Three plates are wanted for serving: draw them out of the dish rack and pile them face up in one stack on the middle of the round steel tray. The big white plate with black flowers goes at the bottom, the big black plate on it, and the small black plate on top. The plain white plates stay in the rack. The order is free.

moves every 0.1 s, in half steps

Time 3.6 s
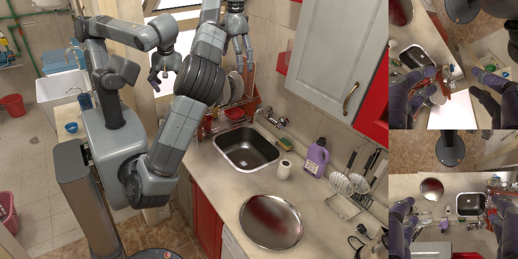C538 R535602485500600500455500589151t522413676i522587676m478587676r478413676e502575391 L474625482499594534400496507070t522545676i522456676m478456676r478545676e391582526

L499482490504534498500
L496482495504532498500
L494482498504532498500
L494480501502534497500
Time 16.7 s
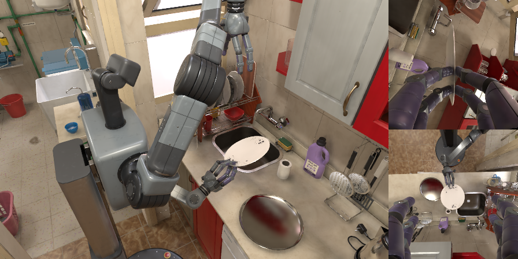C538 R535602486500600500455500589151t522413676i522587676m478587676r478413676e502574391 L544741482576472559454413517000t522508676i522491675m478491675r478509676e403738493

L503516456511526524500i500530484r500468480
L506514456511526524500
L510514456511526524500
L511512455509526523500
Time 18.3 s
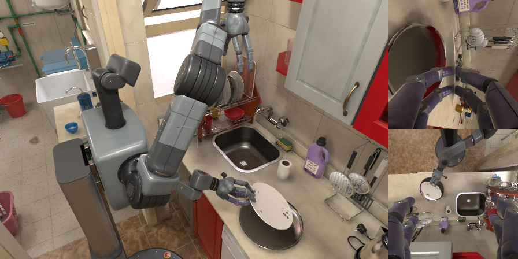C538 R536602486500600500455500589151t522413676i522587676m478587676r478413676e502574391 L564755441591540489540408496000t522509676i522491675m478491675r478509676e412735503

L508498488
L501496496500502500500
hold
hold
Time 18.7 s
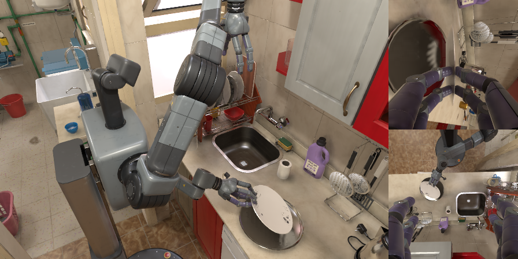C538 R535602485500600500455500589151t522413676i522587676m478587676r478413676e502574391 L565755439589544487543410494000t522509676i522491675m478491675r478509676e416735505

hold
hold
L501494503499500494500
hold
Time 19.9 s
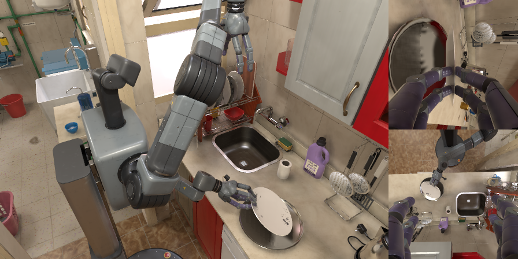C538 R535602486500600500455500589151t522413676i522587676m478587676r478413676e502574391 L565760440589543487543410494000t522509676i522491675m478491675r478509676e415735504

L496552502502500511500
L493556500504500519500e521498502
L493558500503500524500e528498502
L493560500503500528500e533496501
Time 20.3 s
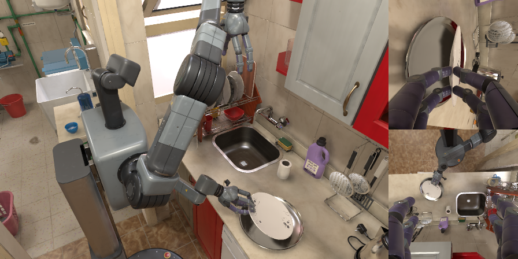C538 R535602486500600500455500589151t522413676i522587676m478587676r478413676e502575391 L564774440583555488554417492000t522507676i522491675m478491675r478507675e419735504

L493554503503500528500e536496500
L494546501504500527500e536496497
L497538501504500522500t500480489i500531482r500469481e533496493
L500528500503500517500e528496494
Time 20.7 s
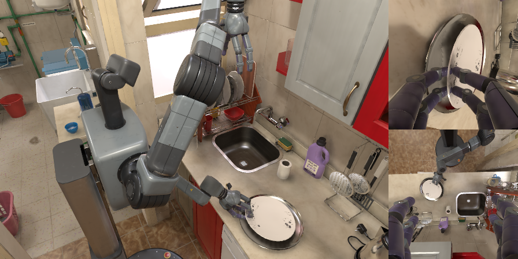C538 R535602486500600500455500589151t522413676i522587676m478587676r478413676e502574391 L563785441571570490569428490000t522506675i522489676m478489676r478506674e425734504

Le518498495
L500506500499500504500t500482490i500532482r500471482
hold
hold
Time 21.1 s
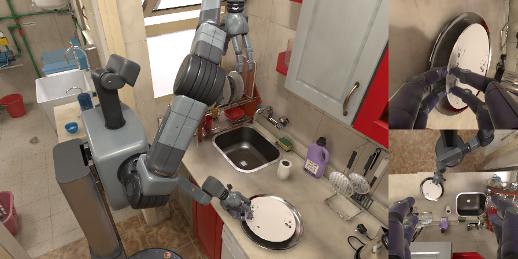C538 R535602485500600500455500589151t522413676i522587676m478587676r478413676e502574391 L563787441569572490571431490000t522506674i522489676m478488677r478506674e427734504

L503500499501500506500t500486493i500525487m500526486r500478487
L504498501502500508500t500495498i500509496m500509496r500492496
L510496499502500518500t500501500i500499500m500499500r500501500
L513494499503500531500t500502500i500498500m500499500r500503500
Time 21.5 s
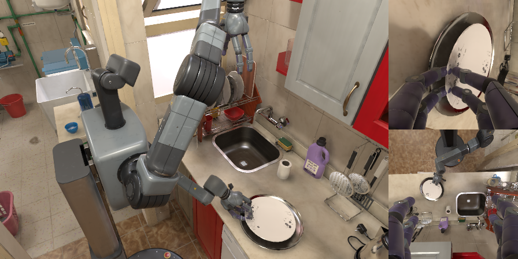C538 R535602486500600500455500589151t522413676i522587676m478587676r478413676e502574391 L563787441564576491576436489000t522506675i522487677m478486677r478506673e430733503

L516494498506500538500t500504500i500498499m500498499r500504500
L514494497506500538500t500505500i500498499m500498499r500505501
L512496496506500538500t500515501i500491499m500491499r500514502
L511498498506500538500t500514501i500490498m500490498r500513502
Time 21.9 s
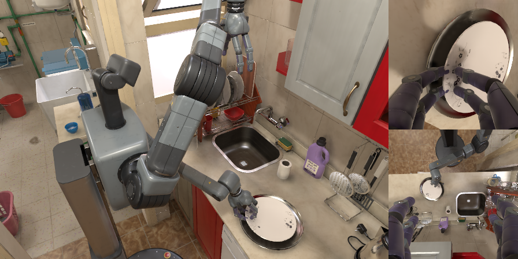C538 R536602486500600500455500589151t522413676i522587676m478587676r478413676e502574391 L565788440541591495590459487012t522513675i522481677m478481677r478512674e445729498

L507498500506500538500i500491498m500491498r500511501e568476459
L500500500504500537500i500494498m500495498
L488498499502500523500
L479492503i500500499r500502501
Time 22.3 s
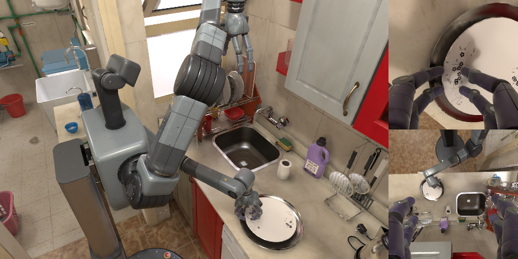C538 R536602485500600500455500589151t522413676i522587676m478587676r478413676e502575391 L565788440518598497597482486032t522523676i522472675m478472675r478522675e456725492

L471488504i500503501m500503501
L473482504501500498500i500504501m500504501
L492478502499500487500i500504501
L513476499497500476500
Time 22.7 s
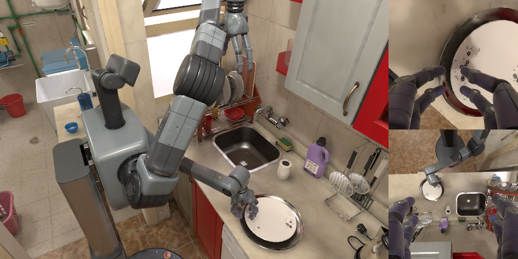C538 R535602486500600500455500589151t522413676i522587676m478587676r478413676e502575391 L560784441522597497596478486029t522523676i522475676m478475676r478524676e452727495

L521470494494500469500
L523460498494500465500
L526452508494496465500
L531450518492488466500e466510516
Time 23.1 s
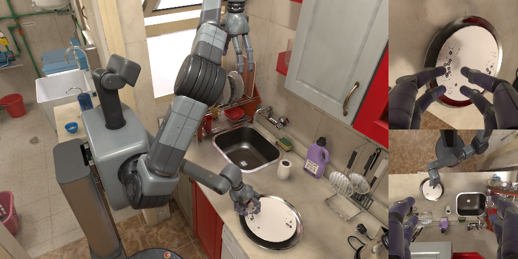C538 R536602485500600500455500589151t522413676i522587676m478587676r478413676e502575391 L566775441545589494588454488028t522523676i522476676m478476676r478524676e445729501

L541452539490480472500e474508507
L548454554488474478500
L552456563488470482500
L551458568488468482500
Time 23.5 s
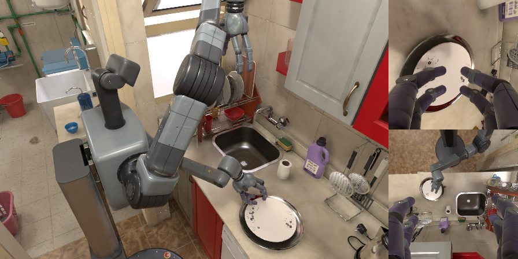C538 R535602486500600500455500589151t522413676i522587676m478587676r478413676e502574391 L575766450560580496580440506028t522523676i522476676m478476676r478524676e442730502

L547458570488468482500
L543458572487468484500
L540456573487468484500e502502489
L539456574487468484500e503504488
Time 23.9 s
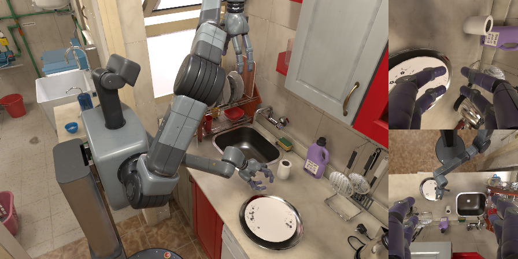C538 R535602486500600500455500589151t522413676i522587676m478587676r478413676e502574390 L587755468570571505566433533028t522523676i522476676m478476676r478524676e442730502

L537460578487466484500
L535458577489466483500
L532458579489468483500
L528460581488468482500
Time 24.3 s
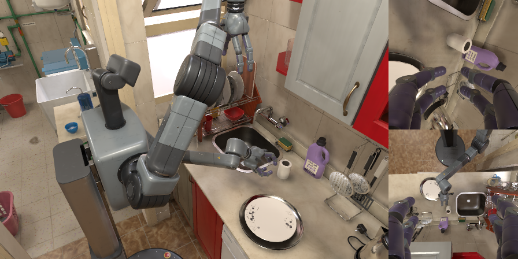C538 R535602485500600500455500589151t522413676i522587676m478587676r478413676e502575391 L594746484575565515549430552028t522523676i522476676m478476676r478524676e444729500

L525460582488468482500
L522460582488468485500
L522460582488468485500e518496488
L518462582488468485500e517496485
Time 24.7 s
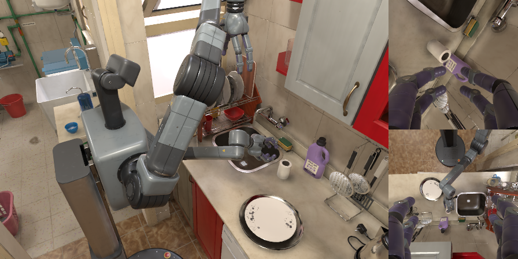C538 R535602486500600500455500589151t522413676i522587676m478587676r478413676e502575391 L600736505577557529523432570028t522523676i522476676m478476676r478524676e448728499

L513464581489468483500
L509464583489466483500
L507464584489466483500
L503462582491466484500
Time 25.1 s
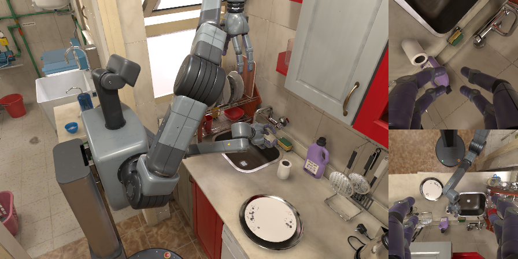C538 R535602485500600500455500589151t522413676i522587676m478587676r478413676e502575391 L603728524574551543497438578028t522523676i522476676m478476676r478524676e452727497

L497466580493466486500
L493464579494466484500
L488466579494466484500
L485466577493466486500
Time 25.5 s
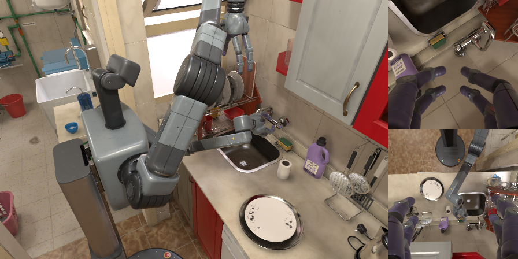C538 R535602485500600500455500589151t522413676i522587676m478587676r478413676e502575391 L601720542567546559470445578028t522523676i522476676m478476676r478524676e456724497

L482464574494466487500
L477466571496464485500
L472468568497464486500
L468470565497464486500
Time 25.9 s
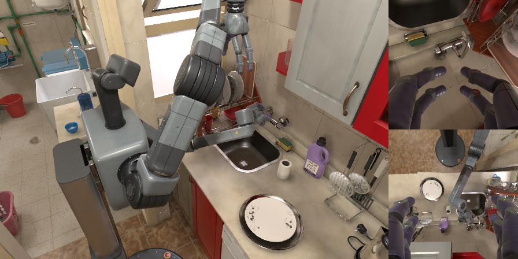C538 R535602486500600500455500589151t522413676i522587676m478587676r478413676e502575391 L597714557556542571447452570028t522523676i522476676m478476676r478524676e460721498

L466468562497464486500
L463468559497464486500
L462472554498464489500
L459474550498464489500
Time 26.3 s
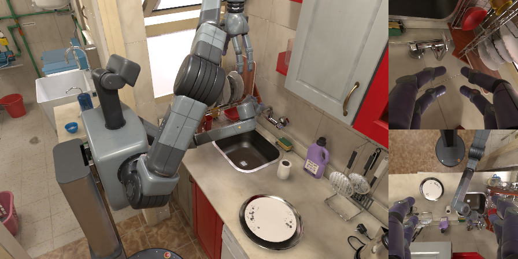C538 R535602486500600500455500589151t522413676i522587676m478587676r478413676e502575391 L588707571539540583426460554028t522523676i522476676m478476676r478524676e465717500

L459476547497464486500
L456476545497464486500
L456478540496464488500
L455480535496464488500
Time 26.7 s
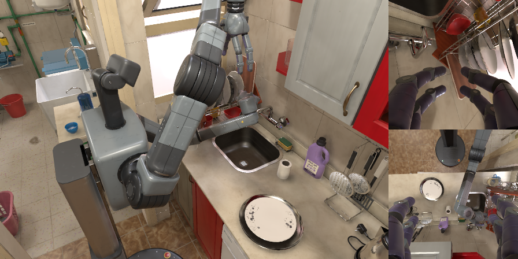C538 R535602486500600500455500589151t522413676i522587676m478587676r478413676e502575391 L577701583517539590409471530028t522523676i522476676m478476676r478524676e469713501

L455480532499464487500
L455482528498464489500
L457484524496464488500
L458486520496466488500
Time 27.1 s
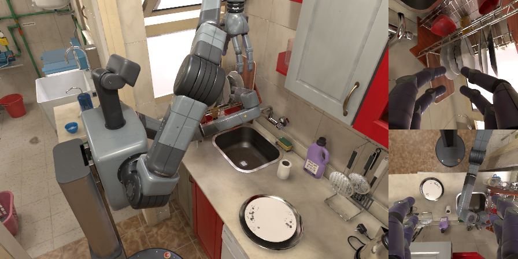C538 R535602486500600500455500589151t522413676i522587676m478587676r478413676e502575391 L566697589496541591402481504028t522523676i522476676m478476676r478524676e473708502

L456486516497464486500
L457488514497464486500
L453494527496468488500
L451500542497472491500
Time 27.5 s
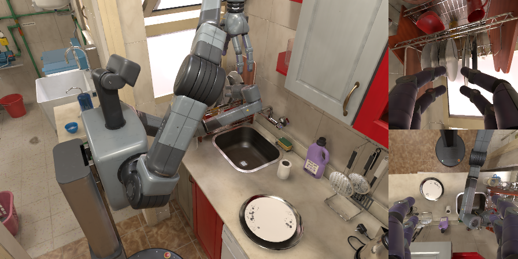C538 R535602485500600500455500589151t522413676i522587676m478587676r478413676e502575391 L556695593477544587403491479028t522523676i522476676m478476676r478524676e477703504

L457506546498482496500
L471508540
L486504524
L496500507
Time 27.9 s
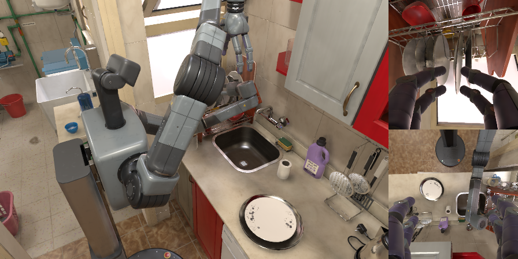C538 R535602486500600500455500589151t522413676i522587676m478587676r478413676e502575391 L549697602471546584404492472028t522523676i522476676m478476676r478524676e475702507

hold
hold
hold
hold
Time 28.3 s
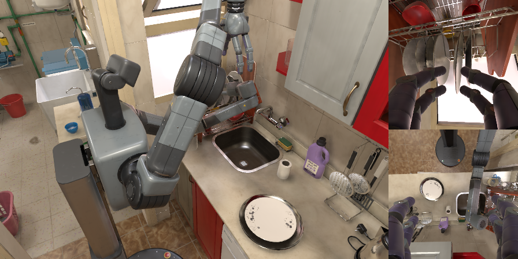C538 R535602485500600500455500589151t522413676i522587676m478587676r478413676e502575391 L549696601471545584404492472028t522523676i522476676m478476676r478524676e475702507

hold
L498502499
hold
hold
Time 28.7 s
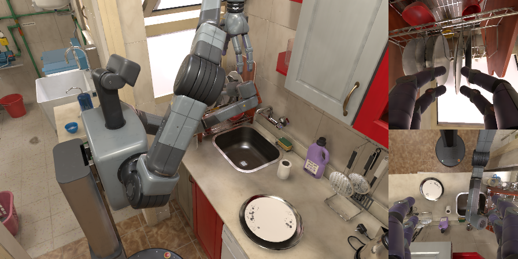C538 R535602486500600500455500589151t522413676i522587676m478587676r478413676e502575391 L549697602471546584404492472028t522523676i522476676m478476676r478524676e475703507

hold
hold
L491506513500498500500t500496500i500504500m500504500r500494499
L483510525500496500500
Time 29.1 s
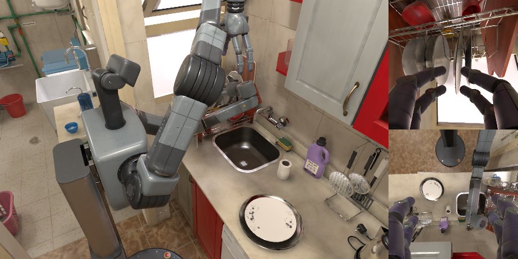C538 R535602485500600500455500589151t522413676i522587676m478587676r478413676e502575391 L548697602471545584405492471027t522523676i522477676m478477676r478523676e475703508

L482512527t500496500i500504500m500504500r500495500
L484512523500498500500t500500501i500501500m500501500r500499500
L487510520t500494498i500509497m500509497r500492497
L489508517t500498500i500502500m500502500r500499500
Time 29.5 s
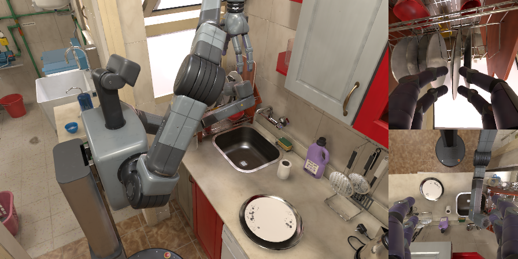C538 R535602486500600500455500589151t522413676i522587676m478587676r478413676e502575391 L545700608469546584405492469019t522519676i522481675m478481675r478518675e473703510

L492508516t500494498i500507498m500507498r500492498
L493508514t500502501i500498502m500498502r500503502
L496508514
L497508512
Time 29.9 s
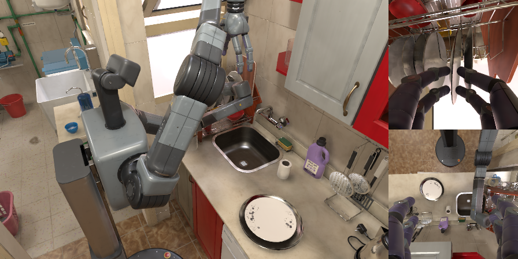C538 R535602485500600500455500589151t522413676i522587676m478587676r478413676e502575391 L543702611469546584405492469014t522517675i522484675m478484676r478516675e472704511

L497502508
L499500502
hold
hold
hold
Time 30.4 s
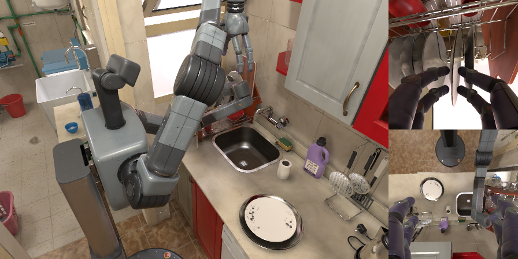C538 R535602486500600500455500589151t522413676i522587676m478587676r478413676e502575391 L543702612469545584405492470016t522518676i522483676m478483676r478517676e472704512

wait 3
Lt500496500i500505500m500505500r500495500
hold
Lt500496500i500506500m500506500r500495500
Lt500496501i500506500m500506500r500494500
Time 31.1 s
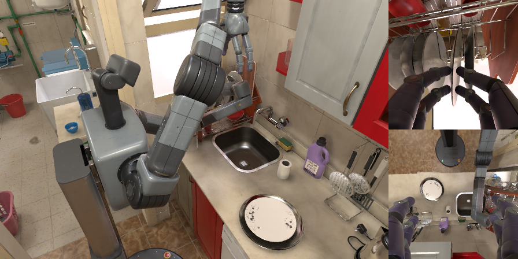C538 R535602486500600500455500589151t522413676i522587676m478587676r478413676e502575391 L543702612469545584405492470008t522514676i522487676m478487676r478513676e472704512

Lt500496501i500506500m500506500r500495500
Lt500495500i500506500m500501500r500494500
Lt500494499i500500499m500500499r500499499
Lt500491496i500513494m500514494r500487494
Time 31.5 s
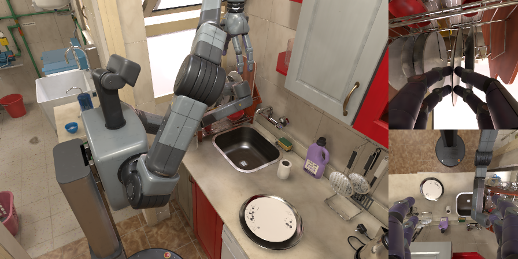C538 R535602485500600500455500589151t522413676i522587676m478587676r478413676e502575391 L543702612469545584405492470001t522510677i522490677m478489677r478510677e472703511

Lt500484492i500525486m500527487r500476487
Lt500479488i500535480m500535480r500468481
Lt500479488
Li500532481m500532481
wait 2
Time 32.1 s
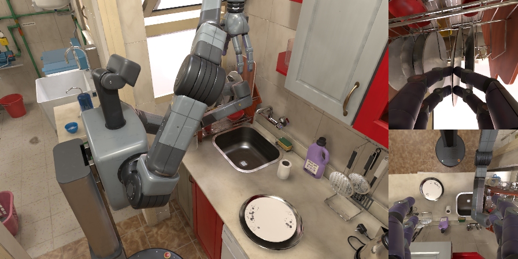C538 R535602486500600500455500589151t522413676i522587676m478587676r478413676e502575391 L543702612470545584405492470000t522509676i522492676m478492676r478508675e472704512

hold
hold
L503494495503500502500
L509484487511502505500
L514474476516502508500
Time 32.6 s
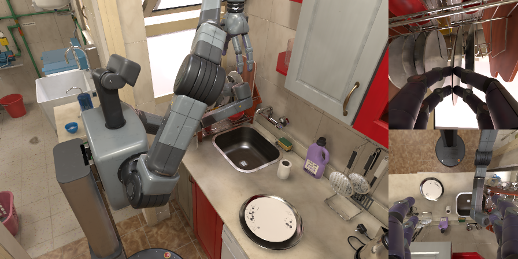C538 R535602486500600500455500589151t522413676i522587676m478587676r478413676e502575391 L544701611469541586405491470000t522508675i522492675m478492676r478509676e472704511

L518468469521502509500
L521472461526504512500
L523482455527506513500
L524494449531506516500
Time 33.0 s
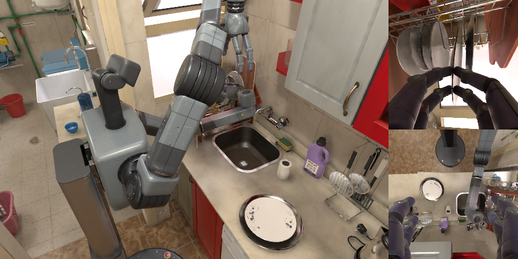C538 R535602485500600500455500589151t522413676i522587676m478587676r478413676e502575391 L549696602470523592405488472000t522508675i522492675m478492676r478508676e471706510

L527506441534506518500
L530516433537506517500
L529518431537506517500
L532518423534504518500
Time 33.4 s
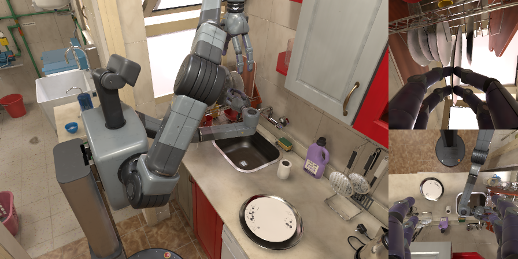C538 R535602486500600500455500589151t522413676i522587676m478587676r478413676e502575391 L556699588473496596405483472000t522508675i522492675m478492676r478508676e470709507

L537516412531504516500
L542516405526504512500
L543518403521504509500
L538520403518506509500
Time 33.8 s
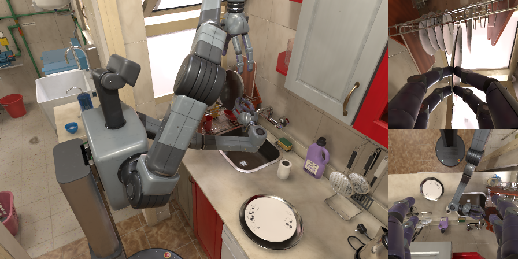C538 R535602486500600500455500589151t522413676i522587676m478587676r478413676e502575391 L566703567477478595406480473000t522508675i522492675m478492676r478508676e475708499

L531526403516508513500
L518532404515512517500
L504540404516518520500
L489546411513522523500
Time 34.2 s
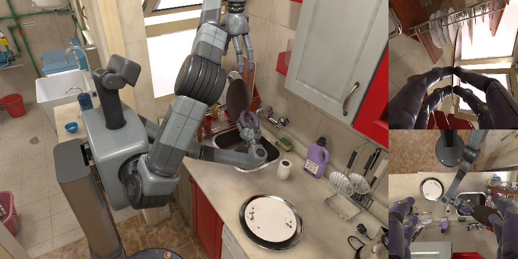C538 R536602486500600500455500589151t522413676i522587676m478587676r478413676e502575391 L570711545491468594407470481000t522508675i522492675m478492676r478508676e473712491

L479546419512524525500
L476546424511526527500
L475544426513526528500
L477542427514524526500
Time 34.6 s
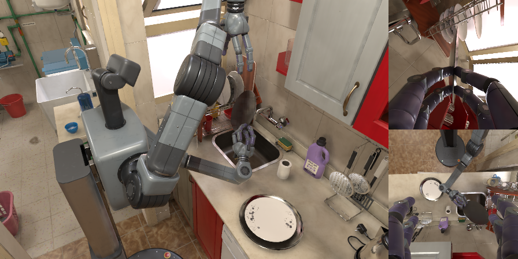C538 R535602486500600500455500589151t522413676i522587676m478587676r478413676e502575391 L566720530514463592411454495000t522509675i522492675m478492676r478509676e455726493

L478540428514524526500
L479538431512524525500i500530484r500467481
L478536432513526523500
L478534435513526523500
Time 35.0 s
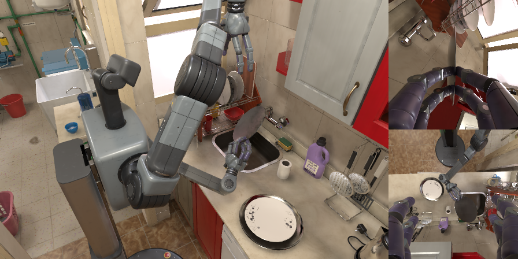C538 R536602486500600500455500589151t522413676i522587676m478587676r478413676e502575391 L562730512542463583424436509000t522510676i522493675m478492675r478509676e440732497

L479532438512524525500
L479528441512524525500
L481526442513526523500
L484526441513526523500
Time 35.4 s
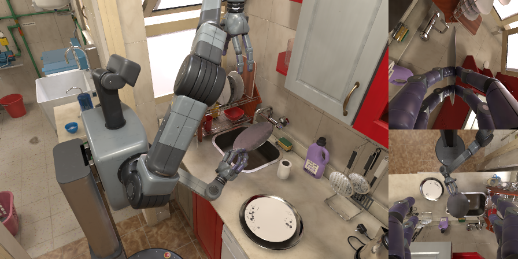C538 R535602486500600500455500589151t522413676i522587676m478587676r478413676e502575391 L559737499564468570441421517000t522510676i522493675m478492675r478509676e428734502

L486524442512526522500
L486520445512526522500
L488520446512526522500i500529484m500531483r500466480
L489518447512524522500
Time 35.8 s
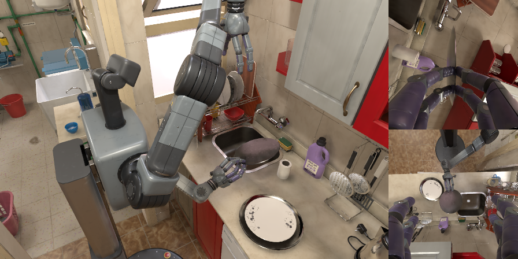C538 R535602486500600500455500589151t522413676i522587676m478587676r478413676e502575391 L557742486582478554462410521000t522510676i522493675m478492675r478509676e419733508

L492516447512524522500
L495514446511526524500
L497514447509526523500
L498512448510526521500
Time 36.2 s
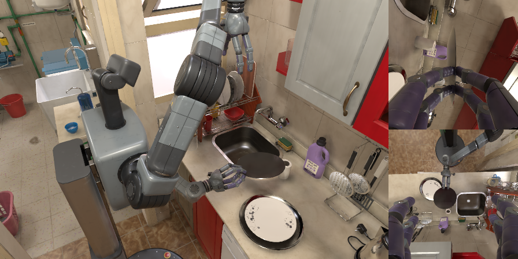C538 R535602486500600500455500589151t522413676i522587676m478587676r478413676e502575391 L556747473593493536485403520000t522510676i522493675m478492675r478510676e413732513

L501510448512526522500r500466479
L504510450509526523500
L507510450509526523500
L510508449510526521500
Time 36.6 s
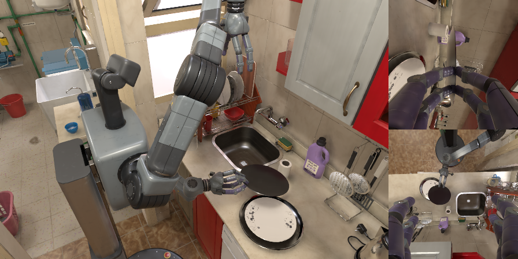C538 R535602486500600500455500589151t522413676i522587676m478587676r478413676e502575391 L558750461598510517508401514000t522510676i522493675m478492675r478510676e411730516

L513504448509526523500
L514504450509524523500
L517504449509524523500
L520506448509524523500
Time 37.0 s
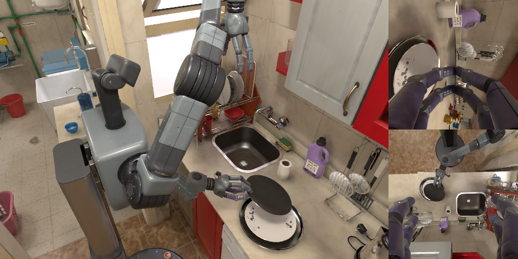C538 R535602486500600500455500589151t522413676i522587676m478587676r478413676e502575391 L562753449596529499529404504000t522510676i522493675m478492675r478510676e415730517

L522504450509524523500
L518502455507522519500
L514502464506516513500t500477487m500530483r500465478
L509502479503510507500
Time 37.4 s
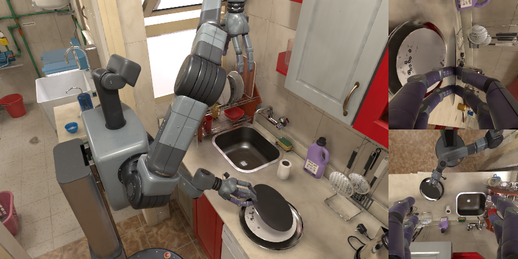C538 R536602486500600500455500589151t522413676i522587676m478587676r478413676e502575391 L566755440590542488542409495000t522510676i522493675m478492675r478509676e426727518

hold
hold
L497496501501500498500
L497496501499500497500
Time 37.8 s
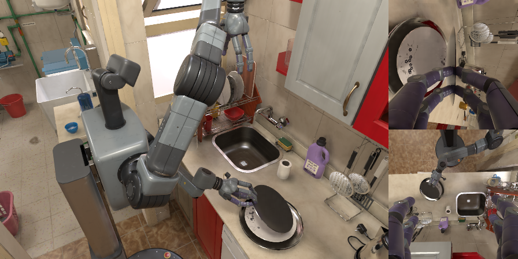C538 R535602486500600500455500589151t522413676i522587676m478587676r478413676e502575391 L566755439589544487543410494000t522510676i522493675m478492675r478509676e427727519

L498496499499500494500i500528485
L500496500
hold
hold
hold
